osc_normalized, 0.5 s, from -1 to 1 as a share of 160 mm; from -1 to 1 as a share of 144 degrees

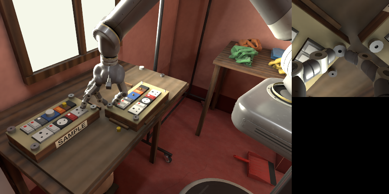R 564 323 95, 6 0 -100, 60 80 4, 14, tips 0 -21 175, 30 99 175, 0 17 176, -30 99 175. Camera 4 662 566, 59 -57 -57, -66 -75 7

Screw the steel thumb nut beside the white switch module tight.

[-0.005, 0.005, -0.001, 0.008, -0.023, -0.422, 1.00, 0.000, -0.031, 0.014, 0.000, 0.061, -0.035, 0.000, 0.043, 0.024, 0.000, 0.065, -0.042]
